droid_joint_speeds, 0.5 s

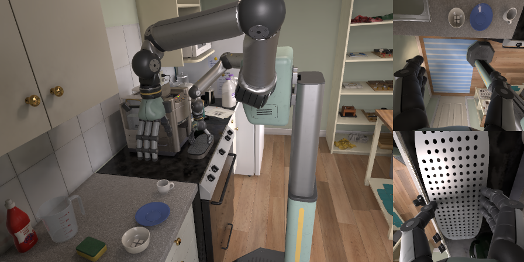R joints 89 47 -120 102 -61 -8 144, 475 -300 53, 0 -1 -100, 100 -1 0, 87, tips 0 -53 146, 23 52 147, 0 52 147, -23 52 147. L joints 20 134 -14 123 -74 41 -154, 318 466 440, 0 0 -100, 0 -100 0, 126, tips 0 76 145, 23 -74 147, 0 -74 147, -23 -74 147. Torso joints 927. Base. Camera -53 1098 790, 33 -85 -41, -94 -33 -9

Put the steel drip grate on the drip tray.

[-0.04, -0.01, 0.00, -0.03, 0.03, -0.01, -0.02, 0.43, 0.000, 0.000, 0.000, 0.000, 0.000, 0.000, 0.000, 0.000, 0.000, 0.000, 0.000, 0.000, 0.00, 0.00, 0.00, 0.00, 0.00, 0.00, 0.00, 0.00, 0.000, 0.000, 0.000, 0.000, 0.000, 0.000, 0.000, 0.000, 0.000, 0.000, 0.000, 0.000, 0.000, 0.000, 0.000, 0.000]
